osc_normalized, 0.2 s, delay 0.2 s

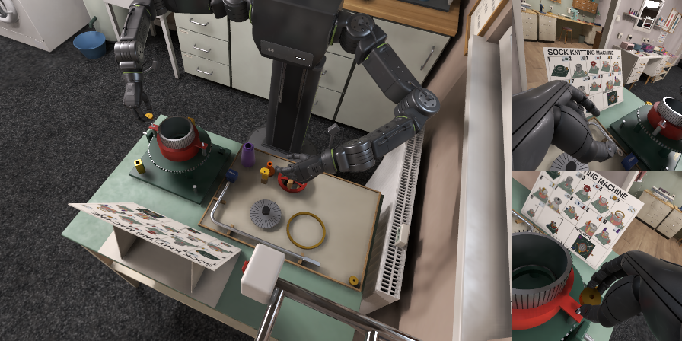R 508 -350 210, -4 26 -96, 99 16 0, 19, tips 13 23 105, 20 55 105, 6 54 105, -9 36 47, -18 35 43. L 554 147 283, -30 -76 -57, -93 36 1, 25, tips 13 -13 104, 13 -65 105, 6 -36 62, -8 -34 56, -18 -33 50. Base. Camera 1046 237 981, -52 -18 -83, -38 92 4

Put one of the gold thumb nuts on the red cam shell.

[0.000, 0.000, 0.000, 0.000, 0.000, 0.000, 0.90, -0.003, -0.009, 0.000, 0.000, 0.000, 0.000, 0.000, 0.000, 0.000, 0.000, 0.000, 0.000, 0.000, 0.000, 0.000, 0.000, 0.000, 0.000, 0.000, 0.000, 0.000, 0.38, 0.000, 0.000, 0.000, 0.000, 0.000, 0.000, 0.000, 0.000, 0.000, 0.000, 0.000, 0.000, 0.000, 0.000, 0.000, 0.000, 0.000, 0.000]
